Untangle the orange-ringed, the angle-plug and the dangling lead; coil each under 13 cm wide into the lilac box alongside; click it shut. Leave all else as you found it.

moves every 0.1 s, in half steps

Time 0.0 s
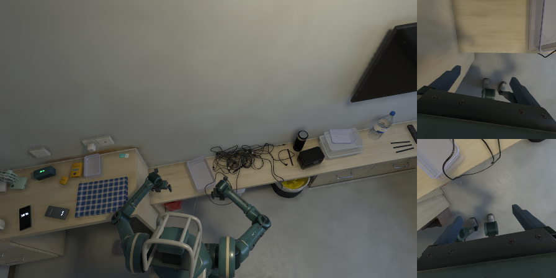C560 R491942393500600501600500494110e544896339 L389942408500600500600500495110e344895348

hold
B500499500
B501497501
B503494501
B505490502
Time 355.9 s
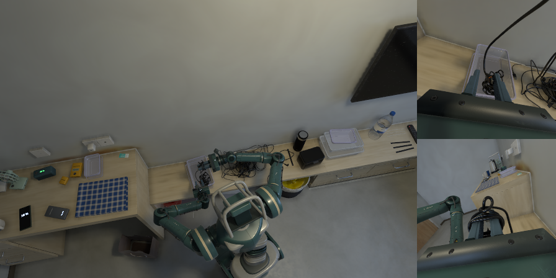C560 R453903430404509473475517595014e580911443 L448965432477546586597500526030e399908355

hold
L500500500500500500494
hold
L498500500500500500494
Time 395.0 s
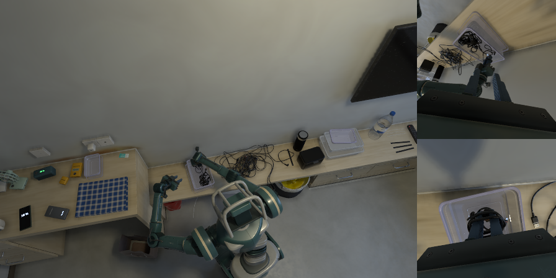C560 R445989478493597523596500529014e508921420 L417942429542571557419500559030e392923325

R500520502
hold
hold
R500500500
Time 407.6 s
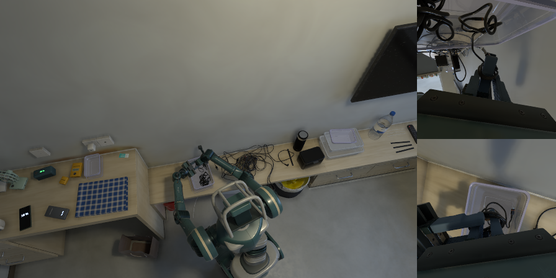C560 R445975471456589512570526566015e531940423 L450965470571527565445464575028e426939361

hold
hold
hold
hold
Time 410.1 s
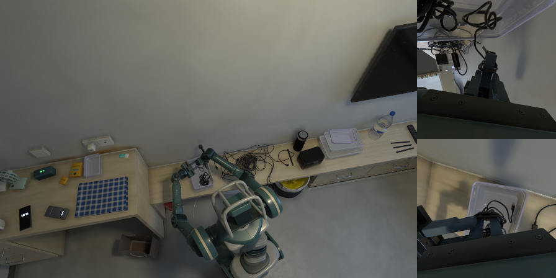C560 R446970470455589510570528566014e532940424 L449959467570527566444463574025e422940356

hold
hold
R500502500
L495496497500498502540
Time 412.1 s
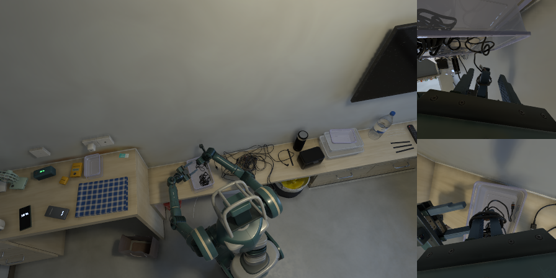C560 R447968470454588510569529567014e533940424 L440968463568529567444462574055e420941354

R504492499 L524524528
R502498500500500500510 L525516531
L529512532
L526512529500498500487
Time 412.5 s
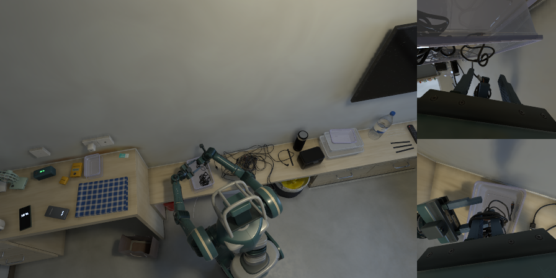C560 R448968470454588510569529567016e534940424 L446972470568529567444462574055e426939361

L516506520
L504502509500500500476
L497498503
L497496503500500500480
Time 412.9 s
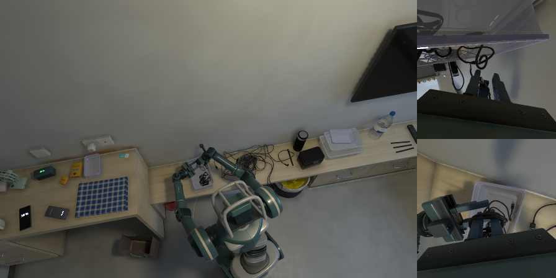C560 R448967470453588510569529567016e534940425 L447972472568529567444462574023e429937365

L497498503
L497498503500500500482
hold
L500500500
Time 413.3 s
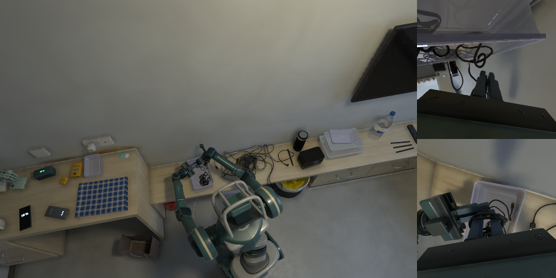C560 R448968470453588510569529567016e534940424 L446972472568529567444462573006e429936366

hold
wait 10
R505500495
R509502490
R511504488
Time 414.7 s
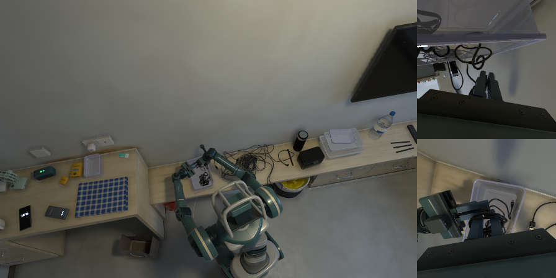C560 R449968469453588510569529567016e535941424 L446972472568529567444462574006e429936366

R509504488
R509504490
R506502491
hold
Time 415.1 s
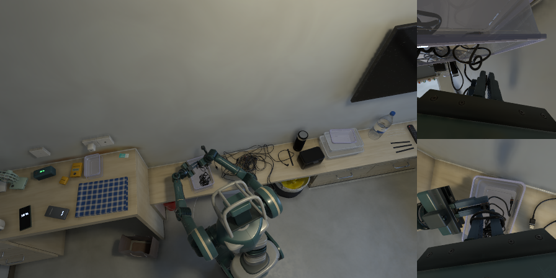C560 R450968467453588510569529567016e537943423 L447972472568529567444462574006e429936366

hold
hold
R500502500500500500492
R500502500500500500492
R500500500500500500493
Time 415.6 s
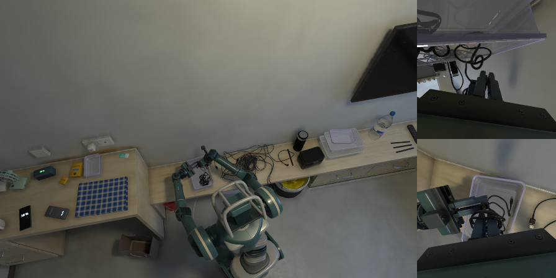C560 R450969467454588510569529567003e537943423 L446972472568529567444462574006e429936366

R500500500500500500494
hold
hold
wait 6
R507484498
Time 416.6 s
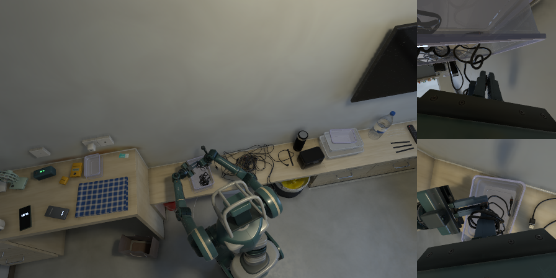C560 R450969467454588510569529567000e537943423 L446972472568529567444462574006e429936366

R514470495
R518462494
R520462495
R518462494
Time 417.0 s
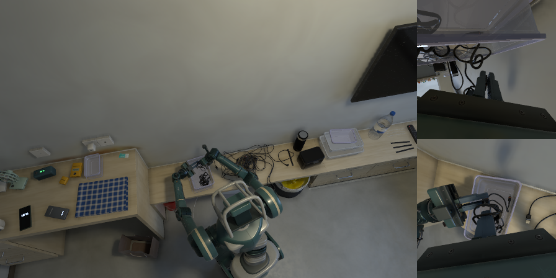C560 R454962465453588510569529567000e539943424 L446972472568529567444462574006e429936366

R518464494
R524468494506494501500
R531472493512488501500
R531480493514486501500
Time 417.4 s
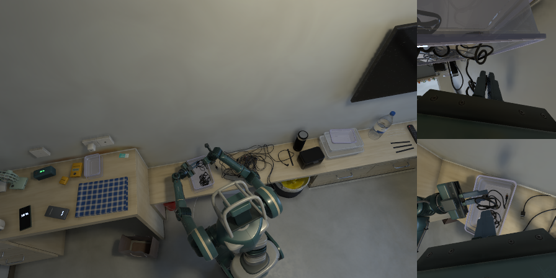C560 R459955464452587512566526571000e543943425 L446972472568529567444462574006e429936366

R526488494514486501500
R524492494514486501500
R524492494516484502500
R526492494516486502500
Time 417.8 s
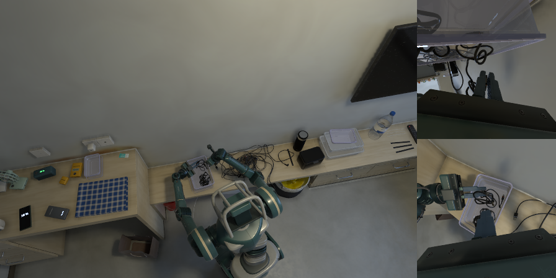C560 R464952463450585516558519580000e550945426 L446972472568529567444462574006e429936366

R526490494514486503500
R524490494514486503500
R524490495516486502500
R524490494516486502500
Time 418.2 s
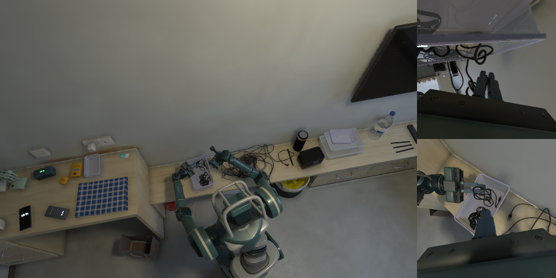C560 R469950462447582520550512586000e557946425 L446972472568529567444462574006e429936366

R526490494514486501500
R526490494514486501500
R522492495514486501500
R515496497
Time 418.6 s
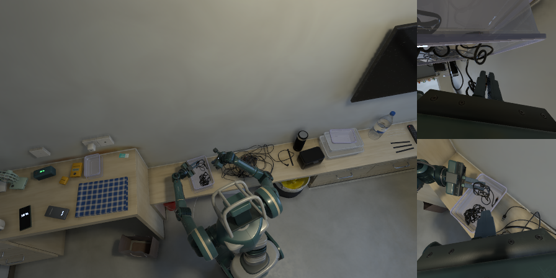C560 R475948460444579524540501592000e564946425 L446972472568529567444462574006e429936366

hold
hold
hold
L493508502484490508500
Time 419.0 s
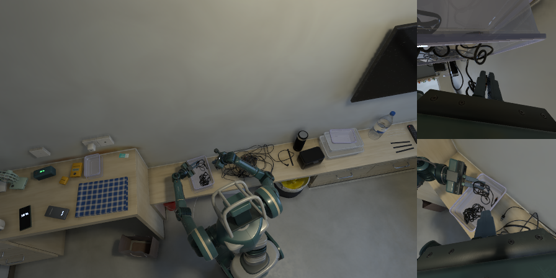C560 R475948460443579524539500592000e565946425 L446972472568530567444463574006e429936366

L487516501468478515500
L484518500463474518500
L482520498463474518500
L482518498461474517500
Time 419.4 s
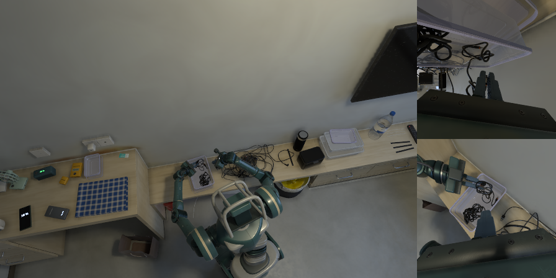C560 R475948460443579524539500592000e565946425 L443976472550556566434474571006e422935362

L482518498461474517500
L484518498461474517500
L483520496461474517500
L483518496461472517500
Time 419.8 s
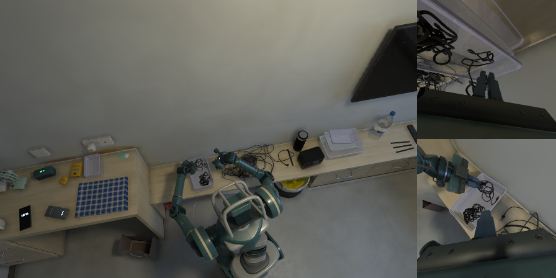C560 R475948460443579524539500592000e565946425 L439980472529578555425484564006e420927366

L483518494463474518500
L486520497472480516500
L490526498481486510500
L494530499
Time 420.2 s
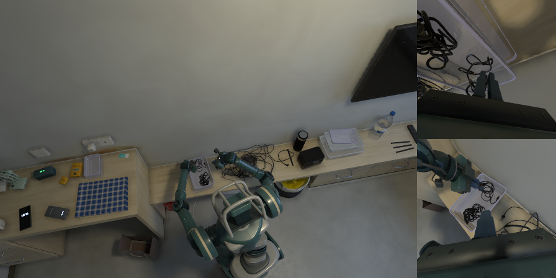C560 R475948460443579524539500592000e565946425 L436984471515589543418487556006e426922373

L499534498
L500536498
L500534500500500500500
L500522500
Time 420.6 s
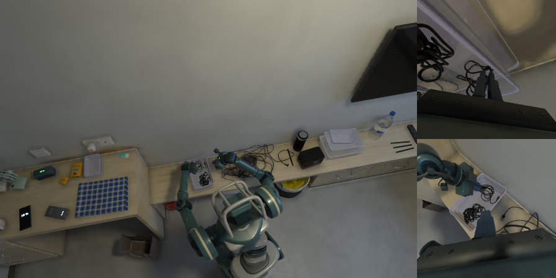C560 R475948460443579524539500592000e565946425 L436991471515589542418488556006e430924375

hold
hold
hold
hold
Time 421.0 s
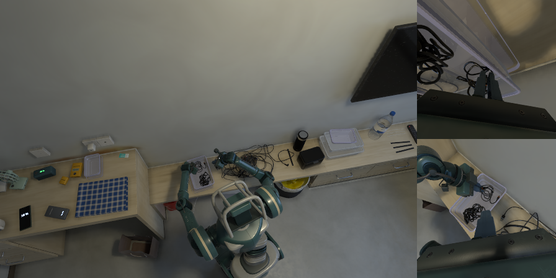C560 R475948460443579524539500592000e565946425 L436992471515589542418487556006e431924375

hold
L500500500500500500515
hold
hold
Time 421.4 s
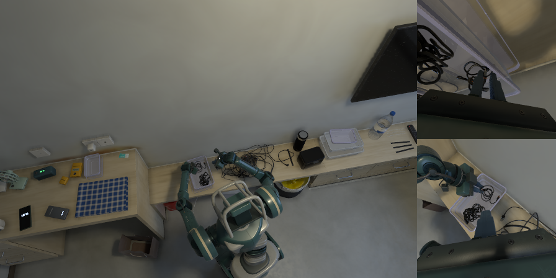C560 R475948460443579524539500592000e565946425 L436992471515589542418487556020e431924375

hold
hold
hold
L500498500
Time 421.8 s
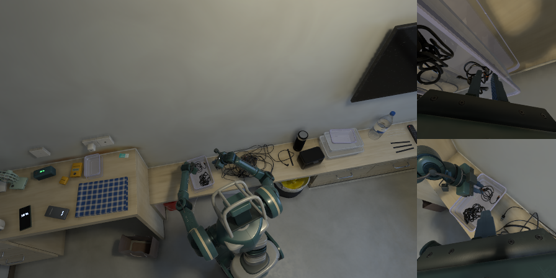C560 R475948460443579524539500592000e565946425 L436992471515589542418487556021e431924375

L497488495
L495474488
L492466482
L493464480
